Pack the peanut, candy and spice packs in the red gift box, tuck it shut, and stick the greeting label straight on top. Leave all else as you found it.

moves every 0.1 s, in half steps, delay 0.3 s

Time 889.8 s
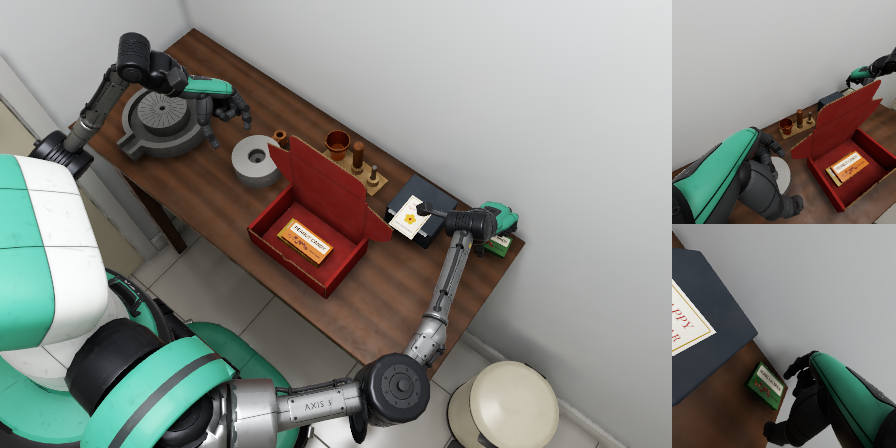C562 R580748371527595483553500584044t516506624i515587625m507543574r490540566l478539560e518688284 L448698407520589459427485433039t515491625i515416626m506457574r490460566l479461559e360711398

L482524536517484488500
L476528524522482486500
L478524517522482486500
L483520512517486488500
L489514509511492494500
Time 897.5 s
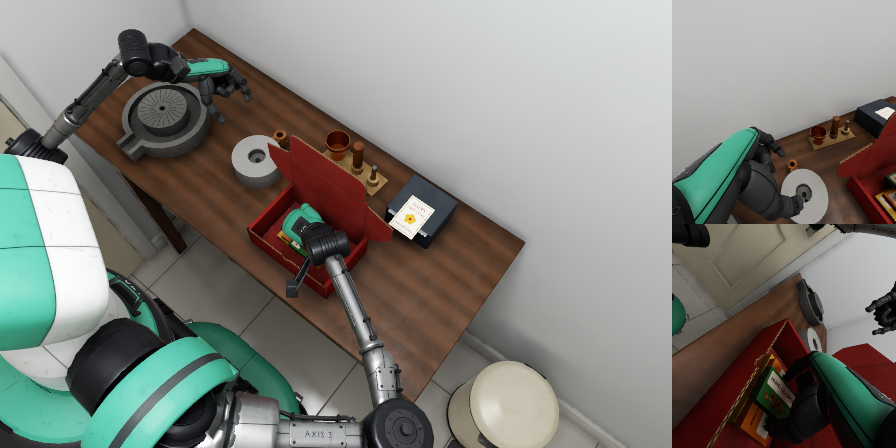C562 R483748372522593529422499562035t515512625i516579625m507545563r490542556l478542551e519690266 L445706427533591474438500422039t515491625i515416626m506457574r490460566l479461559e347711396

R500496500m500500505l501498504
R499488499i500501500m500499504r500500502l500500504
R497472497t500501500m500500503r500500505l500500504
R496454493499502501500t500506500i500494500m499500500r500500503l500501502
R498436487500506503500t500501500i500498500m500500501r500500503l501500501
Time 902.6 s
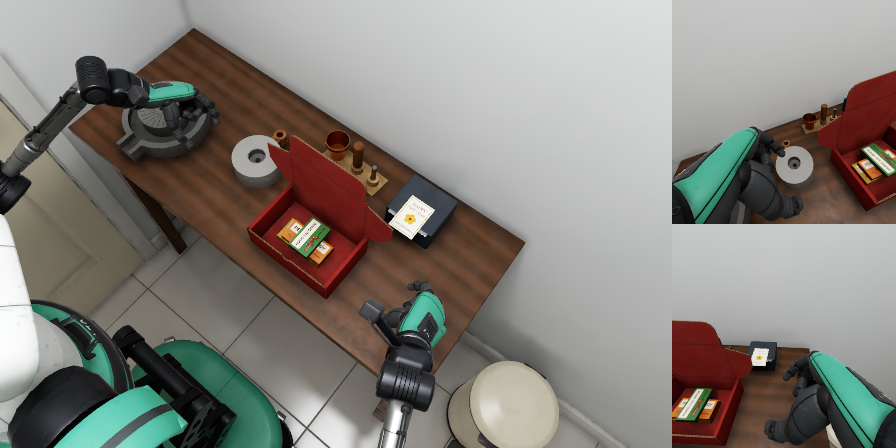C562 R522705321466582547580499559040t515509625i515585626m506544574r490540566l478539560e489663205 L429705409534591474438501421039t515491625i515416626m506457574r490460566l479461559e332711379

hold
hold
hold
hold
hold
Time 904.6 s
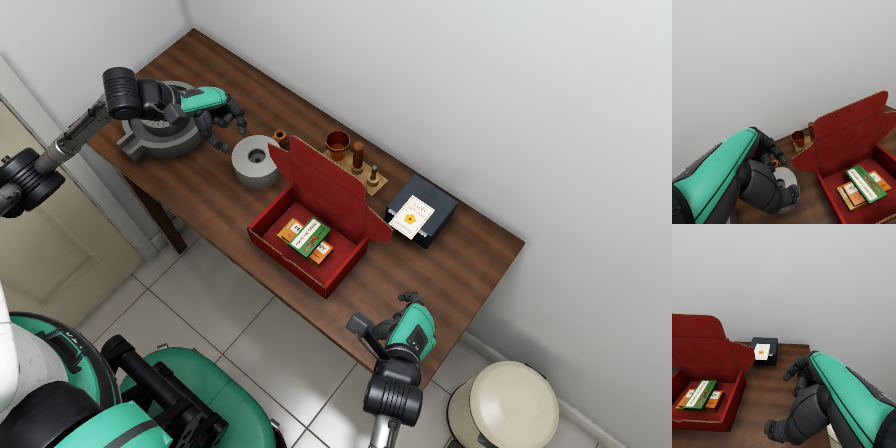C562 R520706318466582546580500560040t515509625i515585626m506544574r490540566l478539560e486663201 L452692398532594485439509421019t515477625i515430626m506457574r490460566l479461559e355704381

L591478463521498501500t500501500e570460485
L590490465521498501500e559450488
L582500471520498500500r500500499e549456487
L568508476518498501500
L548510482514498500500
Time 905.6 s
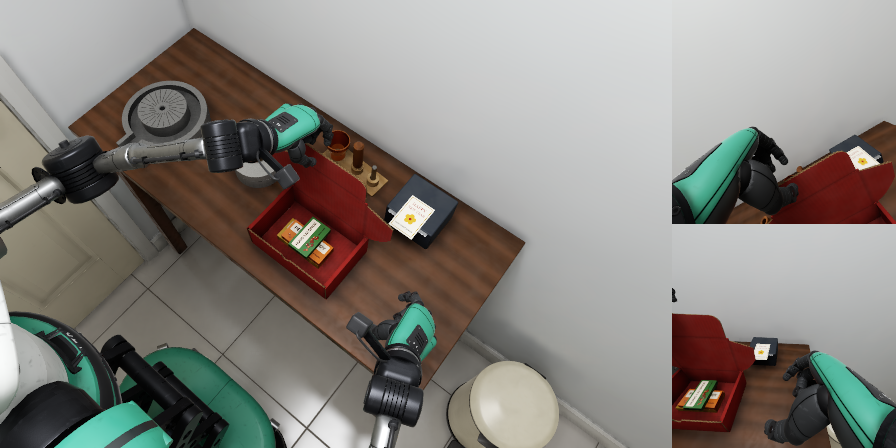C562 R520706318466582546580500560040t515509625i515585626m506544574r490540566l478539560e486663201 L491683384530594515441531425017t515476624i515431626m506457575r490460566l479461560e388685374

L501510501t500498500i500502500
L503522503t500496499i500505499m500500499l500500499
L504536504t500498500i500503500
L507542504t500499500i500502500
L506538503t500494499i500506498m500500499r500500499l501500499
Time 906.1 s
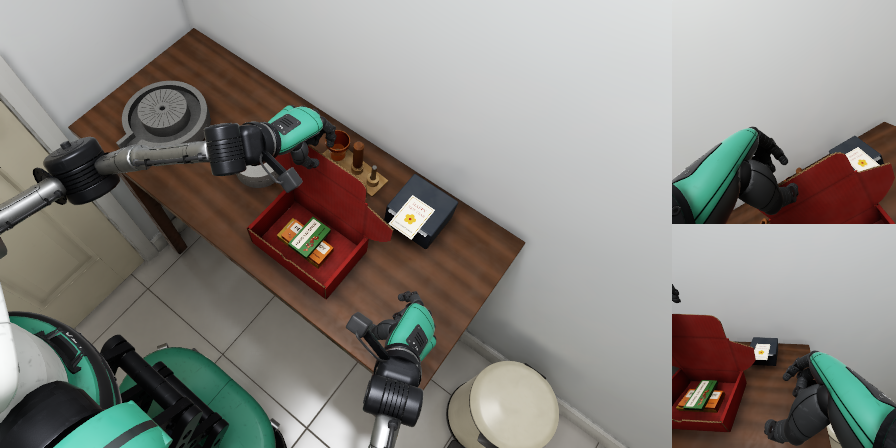C562 R520706318466582546580500560040t515509625i515585626m506544574r490540566l478539560e486663201 L492684384530594516441531426016t515475624i515432626m506457575r490460566l479461560e388686374

L504528501499500501500t500497500i500504500m500500501r500500501l501500501
L501512501t500497501r500500501
L500504500t500498501i500501501l500500501
Lt500497500i500504500
L499500499501500499500t500495500i501505500
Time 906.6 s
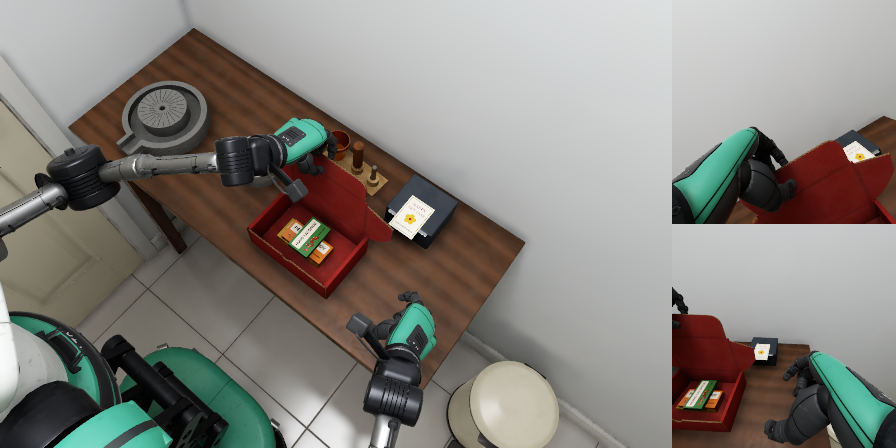C562 R520706318466582546580500560040t515509625i515585626m506544574r490540566l478539560e486663201 L494694385530594515441531425007t515469623i516439624m506457573r490460565l479461559e387690373

L496502496506500494500t500495500i501505500
L493504490513500490500t500496500i501505500
L487508485521500484500t500495500i500505500
L483510480525500480500t499495500i500505500e465528510
L481514479528500477500t500498500i500502500e462530510
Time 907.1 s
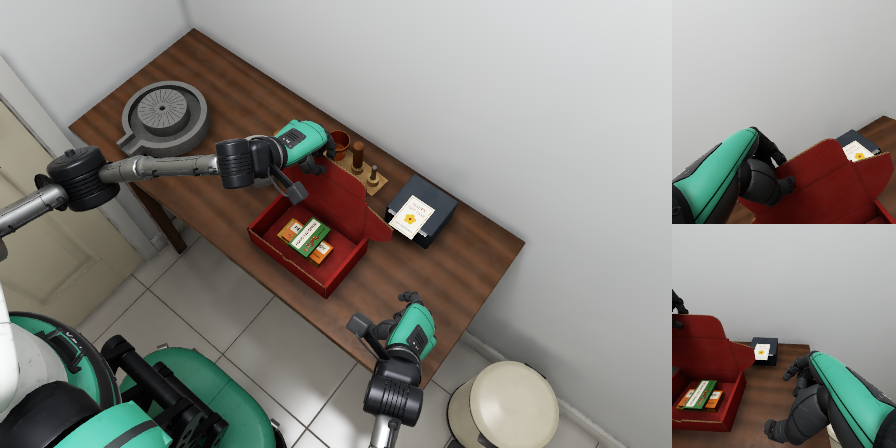C562 R520706318466582546580500560040t515509625i515585626m506544574r490540566l478539560e486663201 L494694385531594517441533426000t515465624i516443626m506457575r490460566l479461560e386691373

L483518478531500477500t500494498i501509497m500500499r500500499l500500499e463532506
L484524479531500477500t501488495i503517493m500500497r500500497l500500497e466534503
L486528483529500478500t502484493i504520491l501500497
L488532486528500477500m500500497r500500497
L490534487529500476500t501486495i503517493m500500497r500500497l501499497
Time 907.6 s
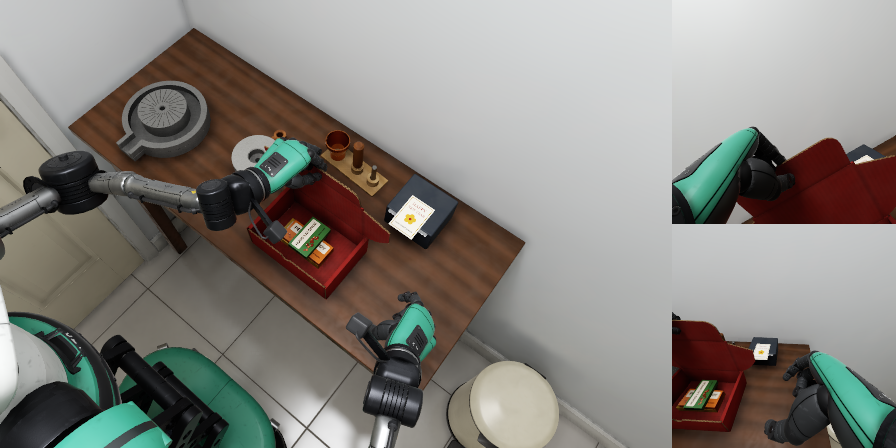C562 R519706318466582546580500560040t515509625i515585626m506544574r490540566l478539560e486663201 L490696381547580537450559437000t515462625i516445627m506457574r490460566l479461560e378698375

L491540492531500477500m500500497r500500497
L494542494529500478500t501488496m500500497r500500497l500500498
L497544497529500478500t501490496m500500497r500500497l500500498e487520490
L497546497529498478500e493516490
L497546500529498478500i504520492m500500497r500499498l500499498
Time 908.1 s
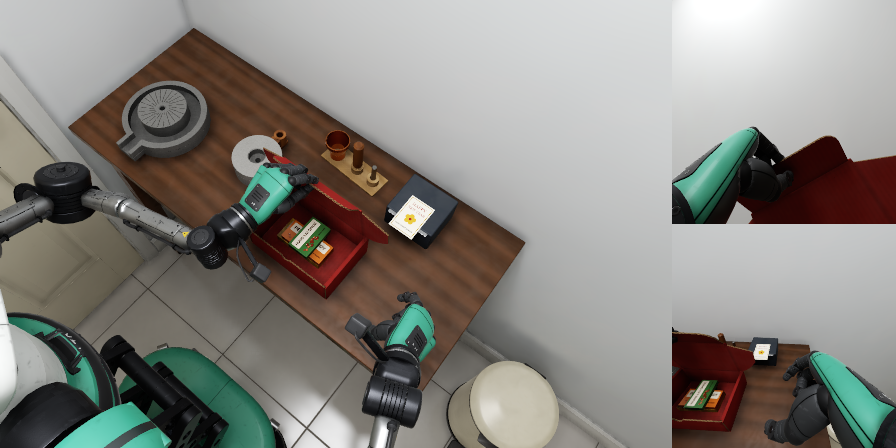C562 R519706318466582546580500560040t515509625i515585626m506544574r490540566l478539560e486663201 L487699376562555555466583456000t516457623i516445626m507457569r490460561l479460555e371706374

L499544501528500477500t501493497i503515494
L500540503525500480500t500497499i501505499m500500501r500500501l500500501
L500540503520500486500t500499499i500498500
L501538501511500491500t500499499i499498500
L503536503507500496500t500499500i500502499
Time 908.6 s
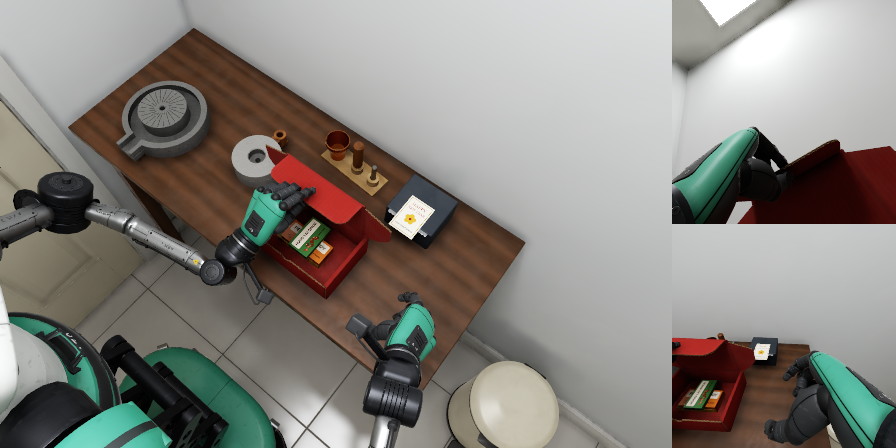C562 R519706318466582546580500560040t515509625i515585626m506544574r490540566l478539560e486663201 L486707375571524566485597481000t515459623i516446626m507456565r490460558l479459552e369711372

L503534506t500501500i500504499
L503532506504500499500t500504500i500502498
L503528508t500512501i500497498m500500502r500500502l500500502
L504522510501498499500t500516501i501498497r500500504l500500503
Lt500510501i501500497m500500502l500500503
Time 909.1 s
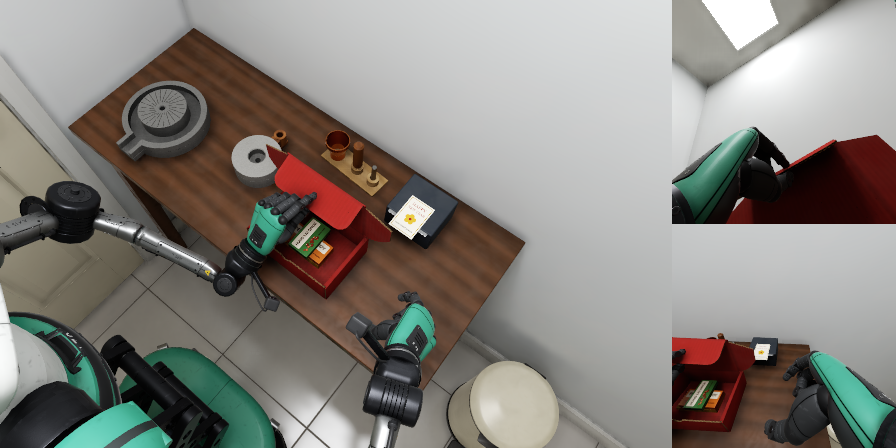C562 R519706318466582546580500560040t515509625i515585626m506544574r490540566l478539560e486663201 L486715375573510568494599492000t515459623i515437627m507456567r491460559l479460554e371714368

Li501504497m500500502r499499503
Li500507498m500500505r500500502l500500502
Li500508498r500500502
Li500509499r500500502
Li501510499l500501501
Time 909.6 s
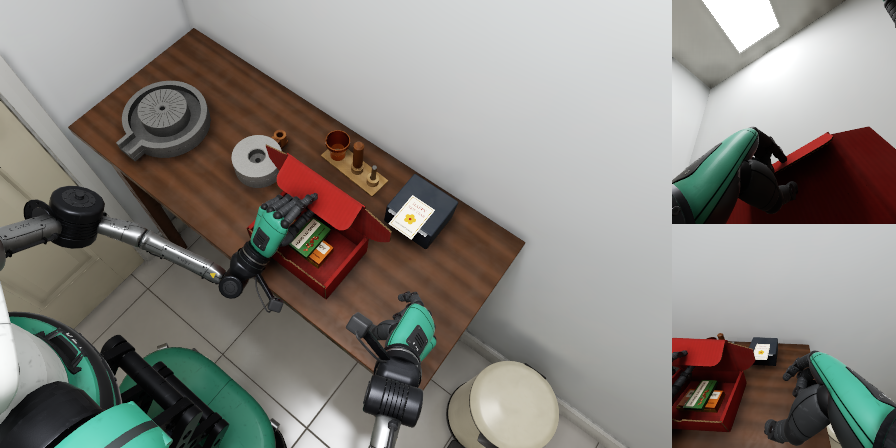C562 R520706318466582546580500560040t515509625i515585626m506544574r490540566l478539560e486663201 L487718376573508568495600494016t515473624i515428625m507456570r490460563l478460557e373715366

Li501511499
Li501511499
Li501511499l501500501
Li501511499
hold
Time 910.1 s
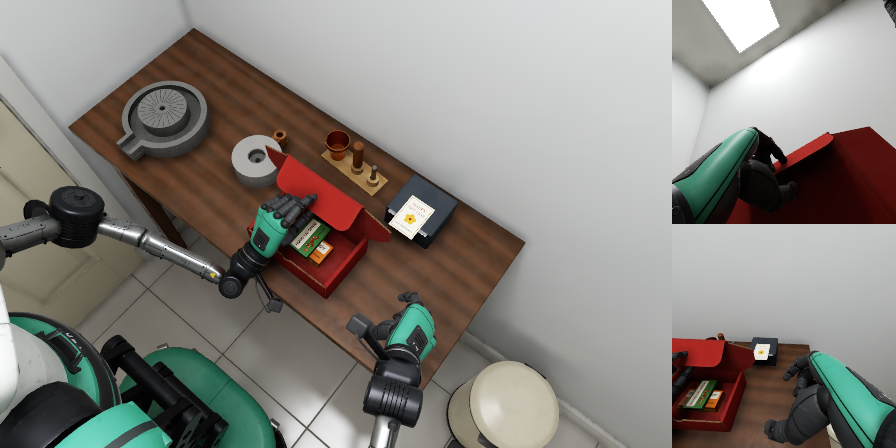C562 R519706318466582546580500560040t515509625i515585626m506544574r490540566l478539560e486663201 L487718376573508568495600494015t515473624i515430625m507457574r490460566l478461559e373715366

hold
Li501509498
hold
Rt500504500i500496500 L500502503499500501500t500501500i501506498
Rt500509500i500490500 L497496500497500503500i501504498
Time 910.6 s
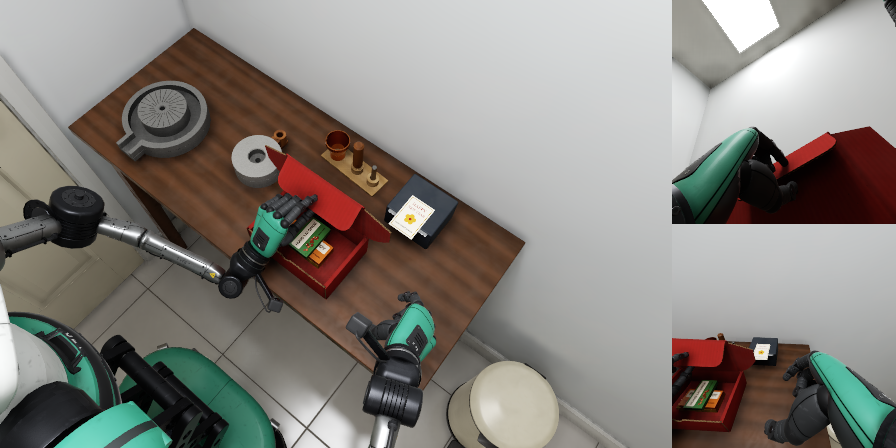C562 R519706318466582546580500560040t515509625i515585626m506544574r490540566l478539560e486663201 L486718376573508568495600494013t515473624i515434626m507456574r490460566l479461560e373715366

Rt500511500i500488500 L493486493494498506500i501502498
Rt500510500i500488500 L486474486489498509500t500501500e483492517
Rt500510500i500495500 L477462478485500513500i500501499
Rt500503500i500495500 L470454474480502514500i500500501
Rt500504500 L461450477476502513500t500498500i500498501
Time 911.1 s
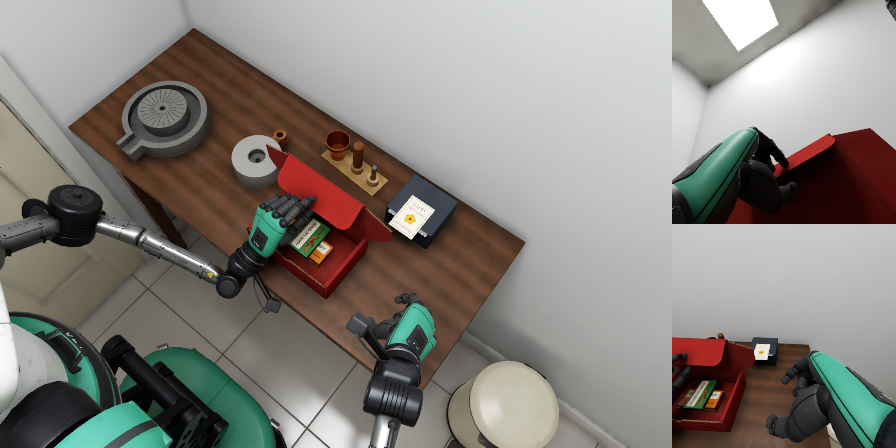C562 R520706318466582546580500560028t515517625i515576626m506544574r490540566l478539560e486663201 L486717375572511568493599492013t515474624i516436624m507456574r490460566l479461560e371715367

Rt500503499i500494499m500500499l501500499 L453450488473504510500t500499500i499497501
Rt500501500i499499500m501500500l501500500 L446454504470506508500
Rt500501500m500500501 L444460521466508503500e438480529
Rm500500501 L444466535465510502500e431472531
L445468545463510501500e425468528
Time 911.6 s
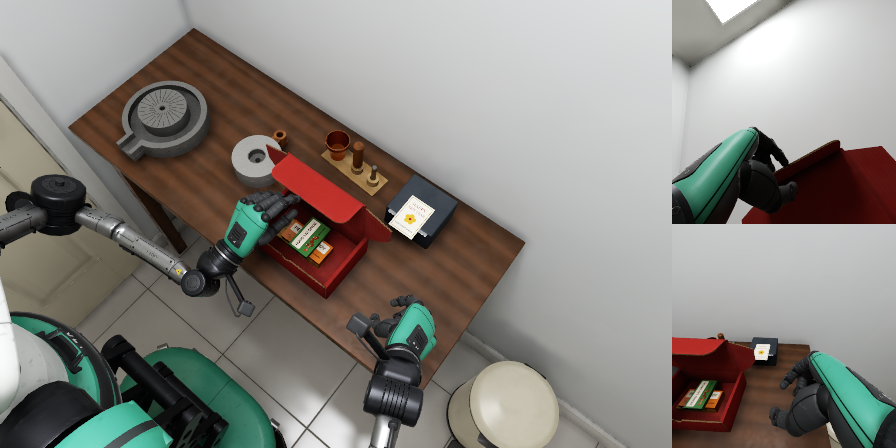C562 R520706318466582546580500560014t515526625i516567625m506543574r490540566l479539560e486663201 L477707369571531563482595473013t515474624i516434625m507456574r490460566l479461560e362713373

L451472553465510499500e425466525
L464476563465510499500e431462522
L476482574465510499500e439460519
L487486582463508498500e449460515
L494492589463508498500e459462513
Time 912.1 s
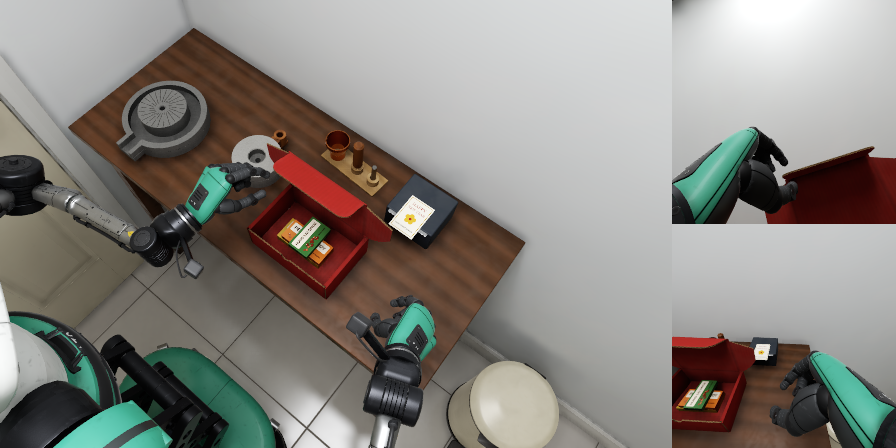C562 R520706318466582546580500560014t515526625i515567626m506543575r490540566l479539560e486663201 L463698378575550543477581447014t515474624i515433625m507456574r490460566l479461560e344706380

L497494586463510498500e468464510
L495502579463510498500e473470507
L495508565463508495500e479476505
L495520548463506495500
L493530530465506493500
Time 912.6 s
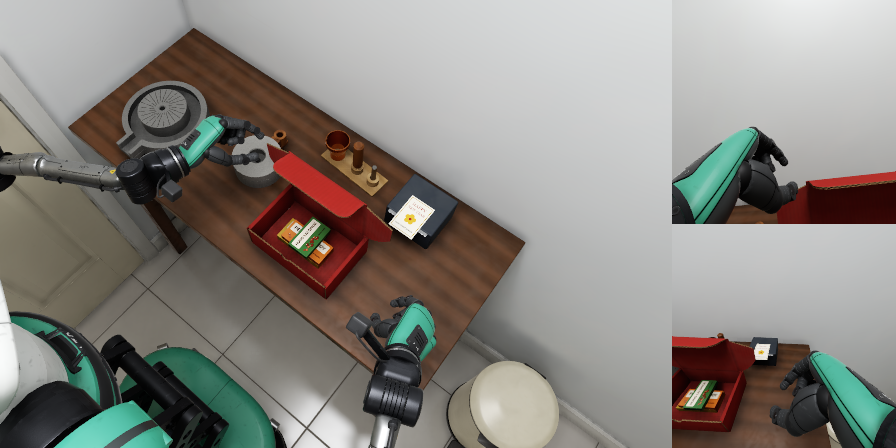C562 R520706318466582546580500560014t515526625i515567626m506543575r490540566l479539560e486663201 L460696398579559518472560425014t515474624i515433625m507456574r490460566l479461560e332696384

L492534517465506493500
L492538511465506493500
L493540510463506495500
L492542509463506495500
L492538509466506495500
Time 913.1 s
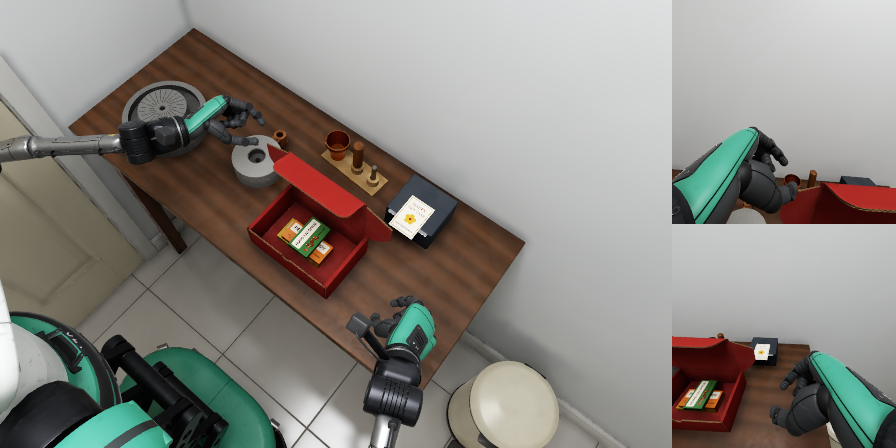C562 R520706318466582546580500560014t515526625i515567626m506543575r490540566l479539560e486663201 L459701408582556493469534411014t515474624i515433625m507456574r490460566l479461560e327693384

L492534509470506493500
L496524507477504495500
L496518504483502497500
L497510503490502499500
L499504501
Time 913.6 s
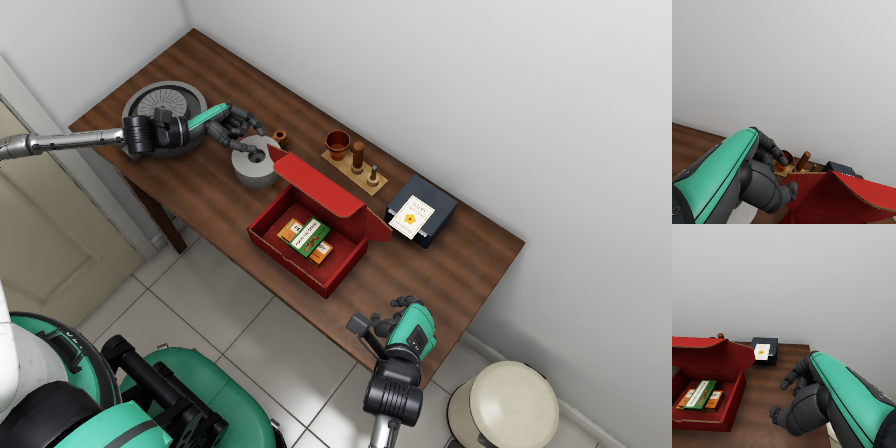C562 R520706318466582546580500560014t515526625i515567626m506543575r490540566l479539560e486663201 L457711410584546472465507407014t515474624i515433625m507456574r490460566l479461560e325693384

hold
hold
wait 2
R500500506
R502500521506496503500
R504500548511494505500
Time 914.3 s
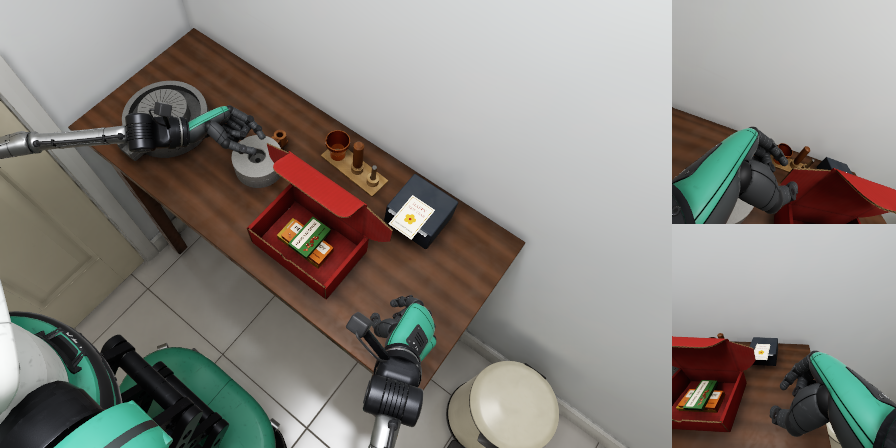C562 R520706318466582546580500560014t515526625i515567626m506543575r490540566l479539560e486663201 L456713410584542467463500407014t515474624i515433625m507456574r490460566l479461560e324692384

R507502573517492508500
R508506592523492514500
R510512599529494519500e538554570
R513520596533500524500e529572567
R518530582533506526500e516584561
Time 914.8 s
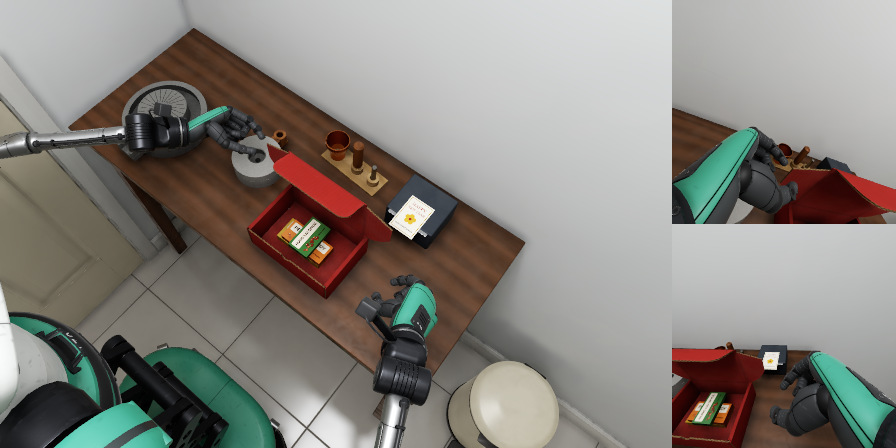C562 R520706330460575552577498563014t515526625i515567626m506543575r490540566l479539560e491667207 L456713410584542467463500407014t515474624i515433625m507456574r490460566l479461560e324692384

R521532565529510525500e504580548
R522534544523512522500e496566535
R517526525516512515500e495544523
R510514513509508508500
hold
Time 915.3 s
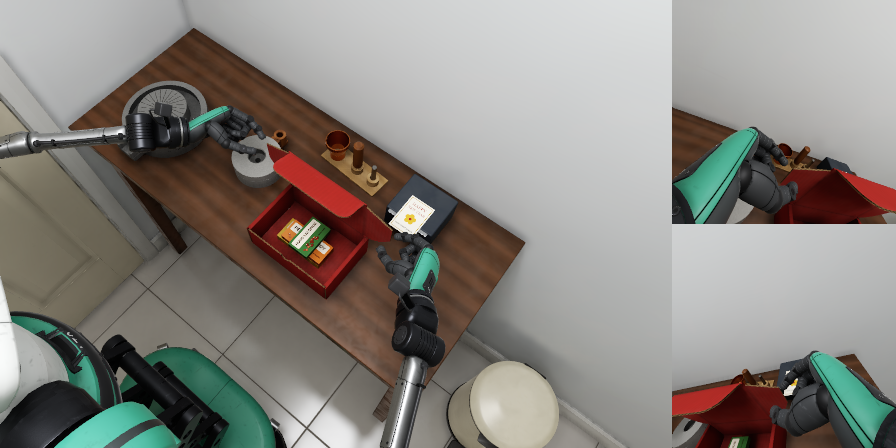C562 R524712352447549570579499561014t515527625i515567626m506543575r490540566l479539560e498685224 L457713410584542467463500407014t515474624i515433625m507456574r490460566l479461560e324692384

hold
hold
hold
R496504507t500501500i500498500 L508504497t500499500i500501500
R490508516500498500500t500503500i500497500 L518508493t500495499i501505499r500500499l500500499
R482514527t500506499i501493499m500500499l500500499 L531514488t500499500i500501500r500501500l500500499
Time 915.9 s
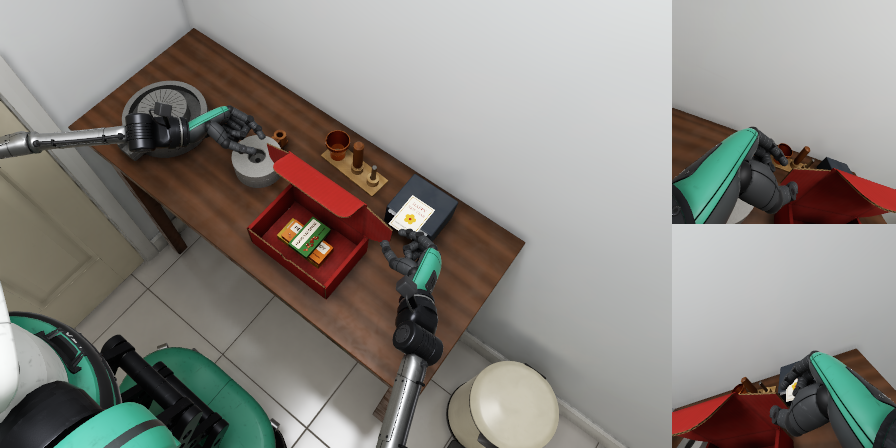C562 R526714354448542574582500557014t515527625i515567626m506543575r490540566l479539560e497691227 L456713410584542467463500407014t515474624i515433625m507456574r490460566l479461560e324692384

R478516534500498500500t499502500i500496500l500500499 L538516487499502501500t500496499i500504499r500500499
R481514531t500504500i500499500l500501500 L535516487t501489497i502511497m500500498r500499498l500500498e533510504
R488512521t500503500l500500501 L527510490t502479493i503520493m500500497r500500497l500500497
R493506510t500505500m500500501 Lt502477491i503521491m500500497r500500497l501500497
R497500503t500504500 L503498497t502485494i503514494m500500497r500500497l501499498
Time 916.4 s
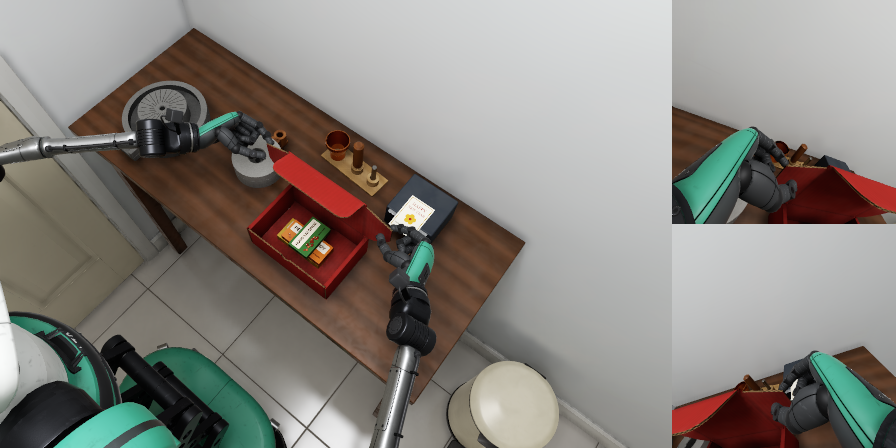C562 R523717359447542574581500558007t515531624i515562625m506543574r490540566l479539559e498694231 L462716408584542466463500407010t515471624i515436625m507456574r490460566l479461559e330695384

Rt500504500 Lt502484494i503516493m500500497r500500497l501499498
Rt500504500 Lm500500497r500500497l500500498
R500502497499506499500t500504500 L501500496500494500500t501484494i501518492m500500497l500500498
R499502496499514499500t500501500i500499500 L500500494500488500500t501483493i500519491m500500497r500499497l500500498
R497500494500520500500t501508497i502489497m500500498r500500499l500500499 L498500493500482500500t501482493i501520491m500500497l500499498
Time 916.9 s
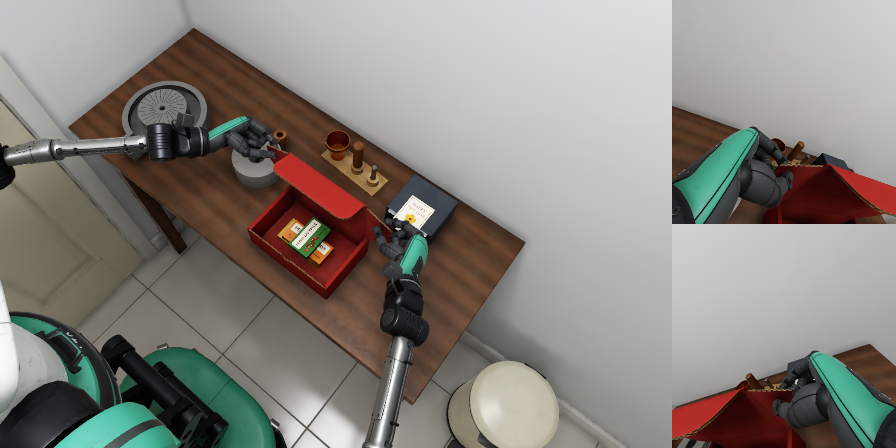C562 R521718362447542574581500558002t515536624i515563626m506543575r490540566l479539560e498695233 L466718407584543466462499407000t517459621i520446622m507456569r490460561l479460555e333696384

R491500497501520501500t501518493i503480493m500500497r500500497l501500497 L498502493500478500500
R489500497500522500500t503525488i505474488m500500497 L498502493500476500500t503481492i504521490m500499498r499499499l500499499
R487500499500528500500m500500497r500500497l501501497 L498502490500472500500
R487500499500534500500m500500497r500500497l501500497 L497502489500468500500t503481491i503523488m500499498r500499499l500499499
R486500497501536501500m500500497r500500497l500500498 L497502486500464500500
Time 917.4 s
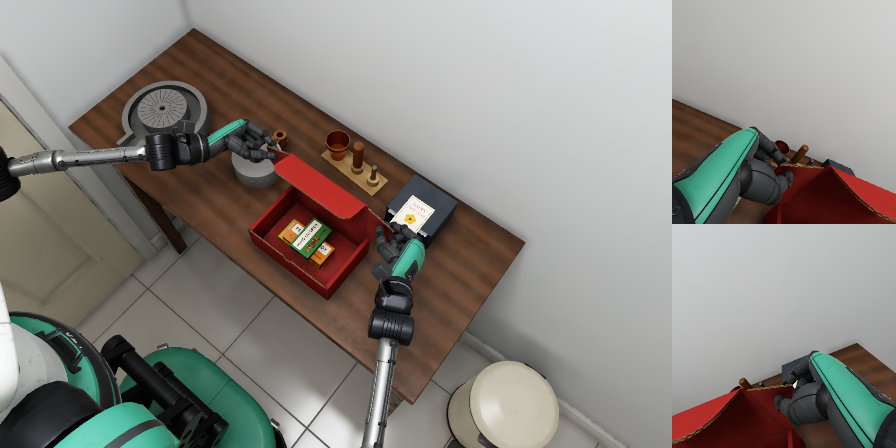C562 R521719362456543579588500548000t515543623i516557624m507543573r490540565l479539559e498692230 L465718406587543476474499404000t516458622i518446624m507456565r490459557l479459552e333703381

R484500496501536501500t504520490m500500497r500500497l500500498 L498502484500464500500
R483500495501536499500m500500497r500500497l500500498 L500502480500464500500e536534477
R480500495501538499500 L500502477500464500500e542530477
R477500495501538501500m500500497r500501498l500501498 L500502475500464500500e548530474
R474500495501536501500 L501502473500464500500e553530471
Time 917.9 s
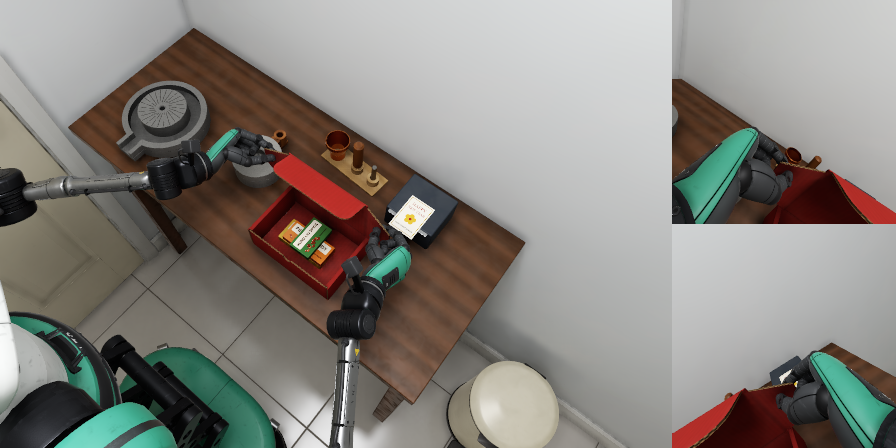C562 R519719361481543588598500521000t514545622i516557624m507544568r490540560l479539555e490707229 L464718405590543501502499400000t515458622i518446624m507455562r490458556l478458551e338713375

R472500498500532500500 L504502470500468500500e553524474
R470502499500526500500m500501498r499501499l500501499 L507500470500474500500
R470502502500516500500 L507500473501484501500t504483492r499499499
R476502502 L507500479
Rt504519491r500501499 L505500486500498500500
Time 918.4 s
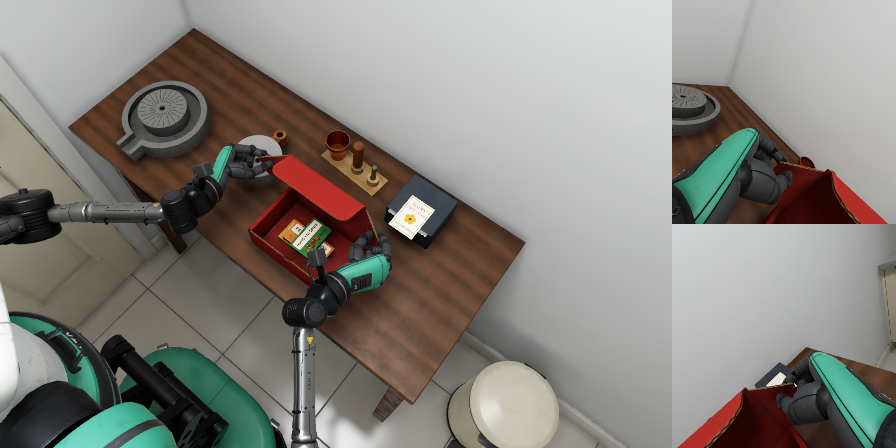C562 R515719358510542590599500489000t514545622i516557624m507544565r490541557l479540552e481721236 L463718400586542530533499406000t515457621i518446624m507455562r490458556l478458551e349720369

R492500503
hold
hold
hold
R489504497t502514494i503483493r500501499l500501500 L503504489500504500500t503488496i502517492
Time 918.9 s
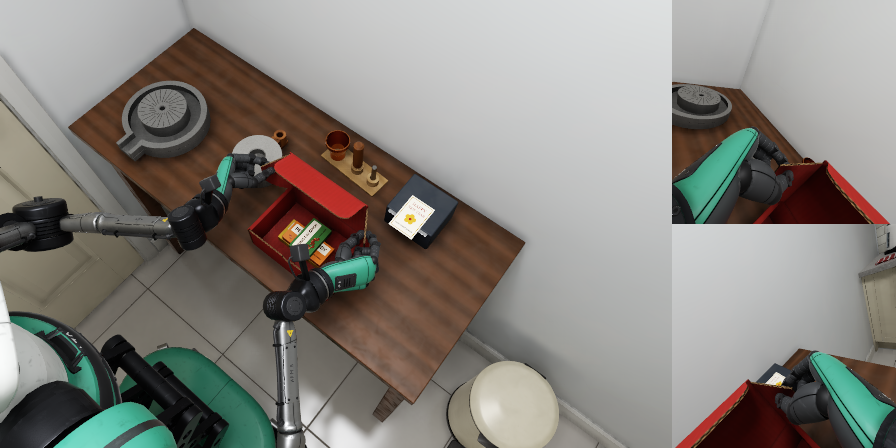C562 R511719358517542589598499481000t516545622i516556624m507545563r490542556l478541551e477724239 L464718397583542537541499409000t516458622i518446624m507455562r490457556l478458551e354722366

R480508492t501510496i502487495 L504508479t502492497i501513494
R469514486t501507497i502490496 L504514465500506500500t502494498i501510496
R463520484501496501500t501506498i501492498 L504520456500508500500t501496499i501507498
R459528485501492501500t500504498i501494498 L502526455500508500500t501496499i501505498
R460532486501492501500t500504499i501495499e490500468 L499532458501508499500t500496499i500504499
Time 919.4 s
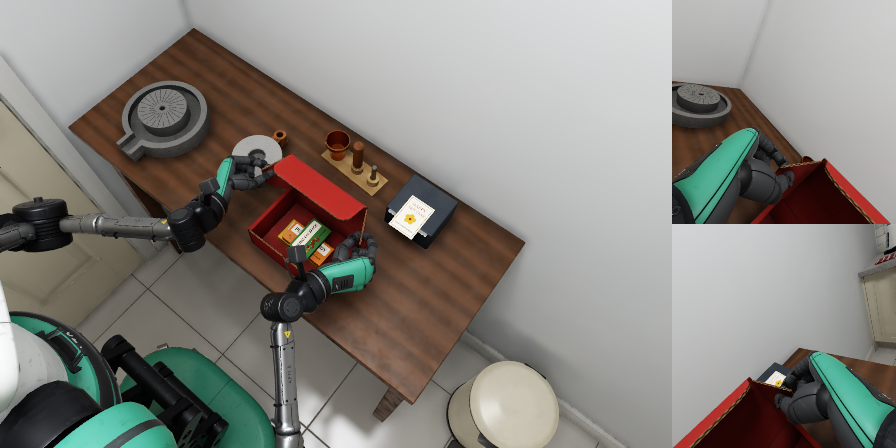C562 R510719357517542589598499482000t516544623i516556624m507545563r490543556l478542551e477724238 L464718395583542536540499408000t517459622i517446624m507455562r490457556l478458551e354723365

R464540485500492500500t499504499i500496499 L495538462501508499500t500496499i500503499
R470544485500490500500t499503499r500500501 L491542469499510499500t500497499m500500501e473506496
R476550485501488501500i501494498m500500501l501499501 L488548475500512497500i501504499r500500501l500501501e463504501
R486552486503486503500t500503499i501494498 L487548482501514496500t500497499i501503499
R494546489503484503500r500499501 L489540492500516497500t500498500i500502500r501500500l501500500
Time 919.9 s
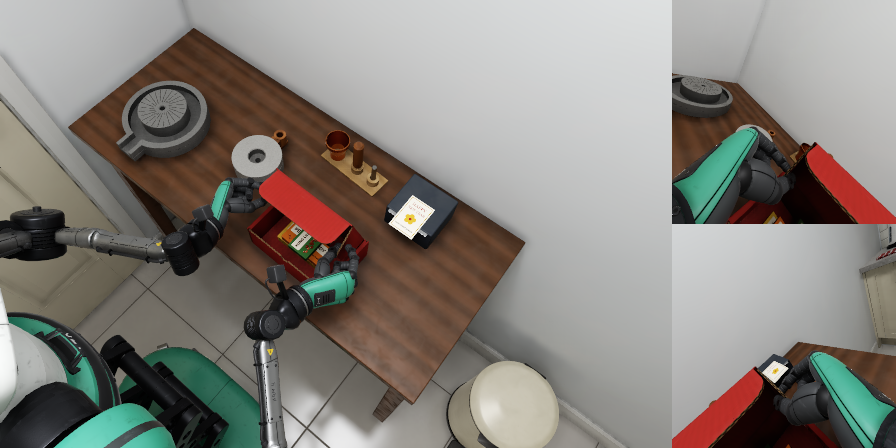C562 R501724352514540591599499485000t516541624i516559625m507545563r490543555l478542551e473725231 L463724384586540532535500406000t517462624i516445624m507455562r490457556l478458551e351726362

R500534489500484503500m500500501 L491528497499516499500t500499500i499501500m500500499r500500499l500499499
Rr500500501l500500501 L494516500t501500500i500500499
Lt501500499i500499499
R500506500i501494499m500499501r500500501 Lt501501499i500499499
Lt500506500i500495500m500500502r500500501l501500501
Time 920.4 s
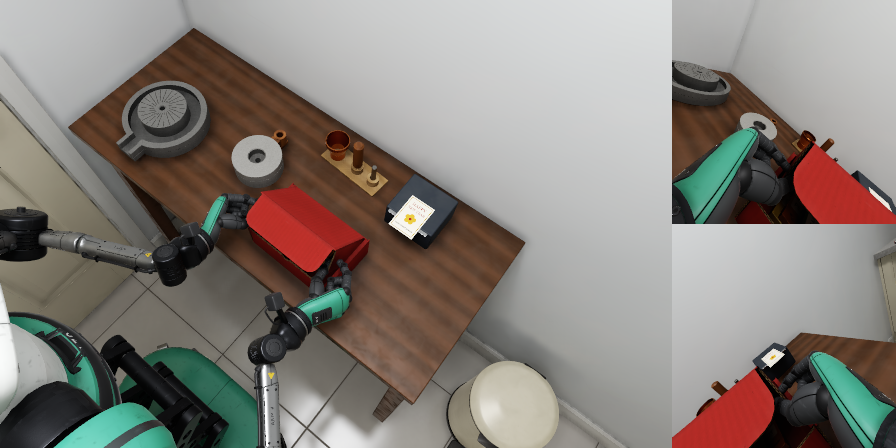C562 R497734348504537593600499496000t515539624i516560625m507545564r490542557l478541552e472722221 L459733380590537522524500403001t517465624i516443625m507455563r490457556l478458551e341726362

Lt498507501i499493501m500503504r500503503l501503503
Li499492501m499500505r500502506l501502506
Lt498503500i499493501m500502505r500501504l500501503
Li500499500m500500507r500500502l500500502
L499498499t499502500i500501500r500499504l500500502
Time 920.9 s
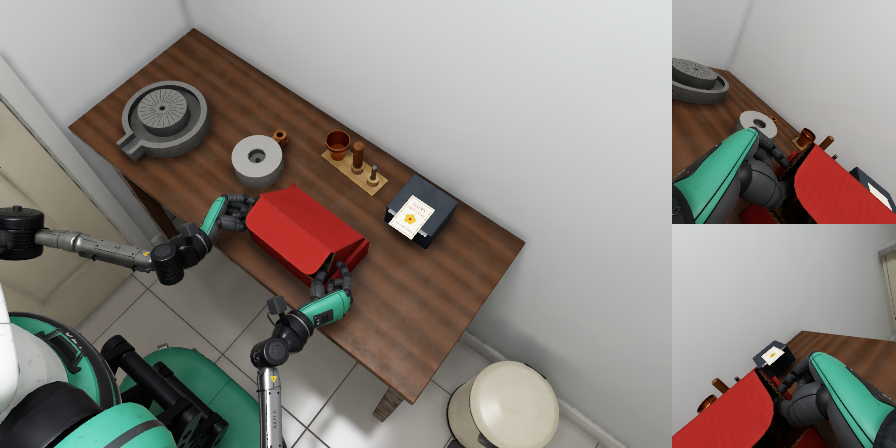C562 R497734348502537593600500497000t516538624i516560625m507544565r490542558l478541553e472722220 L459734380590537521523500403008t517469624i516437625m507456564r490458557l478459552e340726363

L493496499t500504500i500499500
L483494497t500502500i500499500m499500502
L470488496t500505500i500497500m499500502r500500502l501500502
L462482496500502503500t500502500i500499500
L462476502502506507500t500505500i500496500r500501501
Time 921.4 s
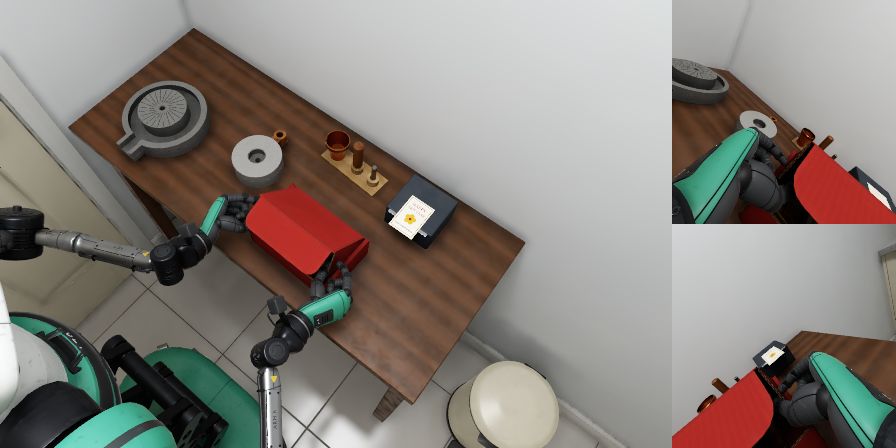C562 R497734348502537593600500497000t516538624i516560625m507544565r490542558l478541553e472722220 L459734380590537521522500403014t515474624i515432625m507457573r490459564l478460557e339726363

L466470512502512513500t500501500i500499500l500501501e462464530
L478468523503516520500t500504500i500496500e469454540
L492466531505522527500t500501500i499499500
L505462532505524530500t500504500i499496500
L512458528505526530500t500501500i500499500
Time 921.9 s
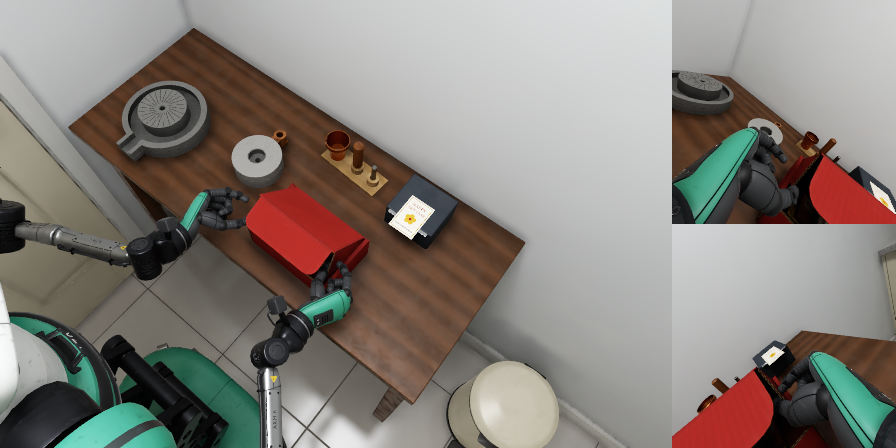C562 R497734348502537593600500497000t516538624i516560625m507544565r490542558l478541553e472722220 L450729380589542517518501402021t515479624i515428625m506457575r490460566l479460559e331721366

L519458521503526531500t500504500i500496500
L524456515503526531500t500501500i500499500
L528454508505526530500t500503500i500497500
L530456504506526531500t500501500i500499500e549456533
L534462494505526532500t500503500i500498500
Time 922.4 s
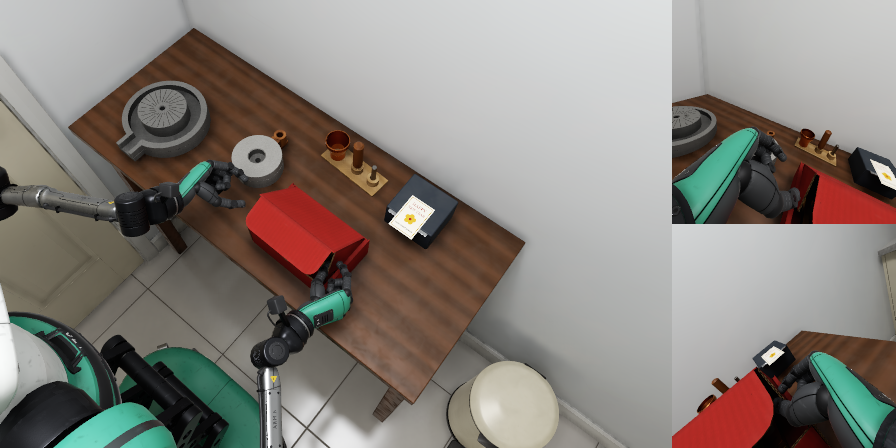C562 R497734348503537593600500497000t516538624i516560625m507544565r490542558l478541553e472722220 L451720386578563501496507400026t515482624i515424625m506457575r490460566l478461560e330709377

L538470484503526531500t501501500i500499500
L542476474505526530500t501502500i500498500
L546482467506526531500t500501500
L548486463506526531500
L549492461503526531500
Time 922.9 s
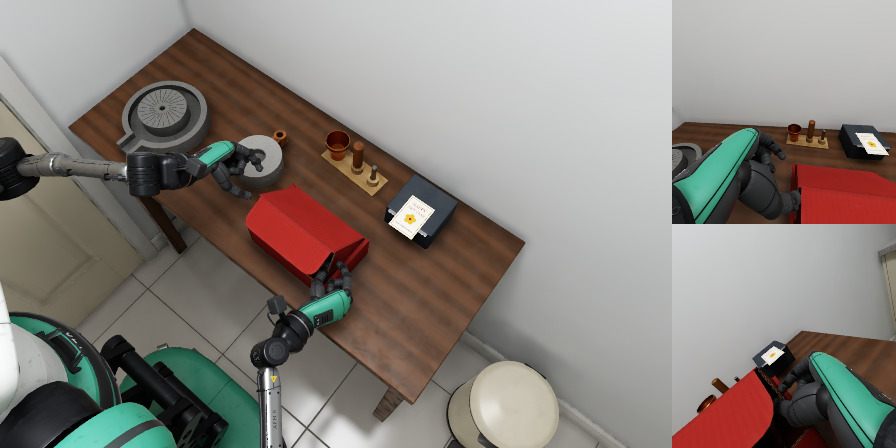C562 R497734348503537593600500497000t516538624i516560625m507544565r490542558l478541553e472722220 L458710385556582488471506405031t515485624i515421625m506457575r490460566l478461560e344699384

L549496461505524530500
L548502460505524530500e580464486
L545506463505524527500e572466483
L539510468505520524500
L529510476503514520500
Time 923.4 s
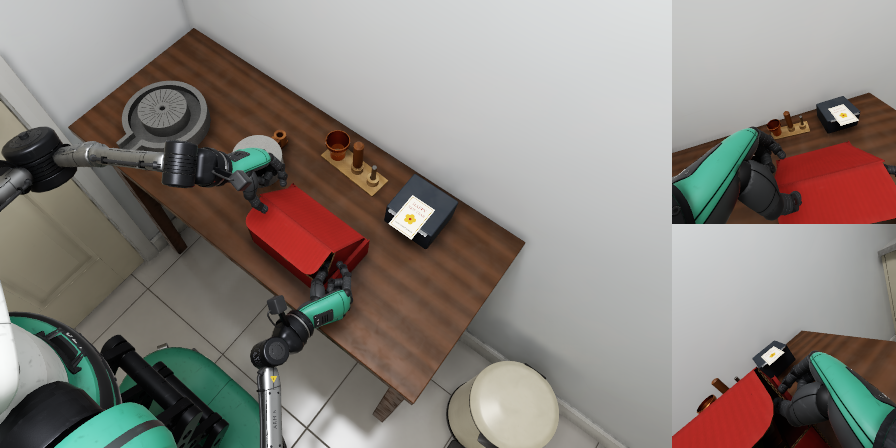C562 R497734348503537593600500497000t516538624i516560625m507544565r490542558l478541553e472722220 L470708375527595482449499414032t515486624i515420625m506457575r490460566l478461560e366692384

L520504483502510513500
L511502491
L504502499501502501500
L500500500
hold
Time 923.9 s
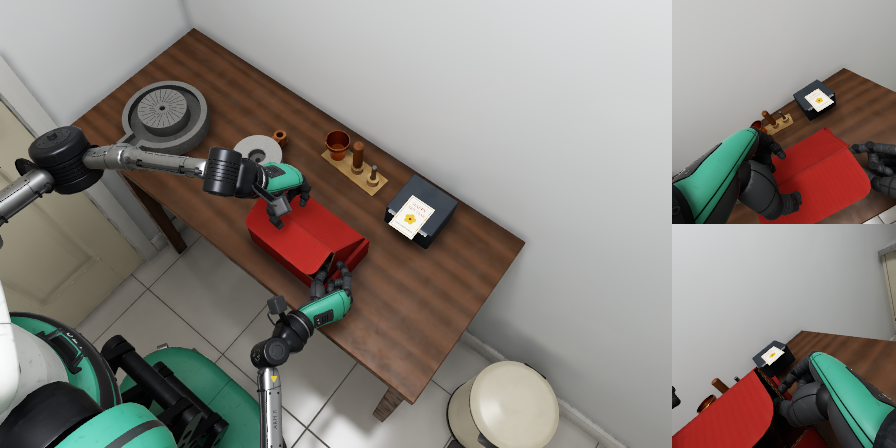C562 R497734348502537593600500497000t516538624i516560625m507544565r490542558l478541553e472722220 L478710367504598483437489423032t515486624i515420625m506457575r490460566l478461560e381685379

Rt500505499i500496499m500500501
Rt500502499i500498499 L500504500500500497500
Rt500500499i500501500m500500499 L497510497
Rt500499500m500500499 L496518493504500496500
Rt500498500i500502500 L496524490507500493500
